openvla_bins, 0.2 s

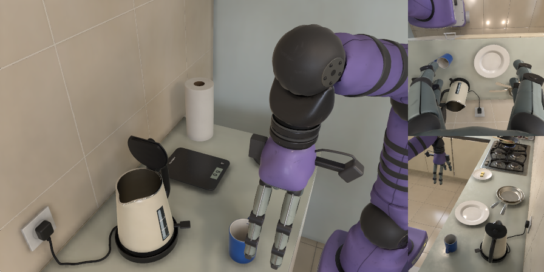R 111 122 522, -1 82 58, -41 52 -75, 126, tips 18 -74 147, 18 74 147, -18 74 147, -18 -74 147. Camera 818, -1 -82 -58

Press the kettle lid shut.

111 116 151 124 121 135 255 128 128 128 128 128 128 128 128 128 128 128 128
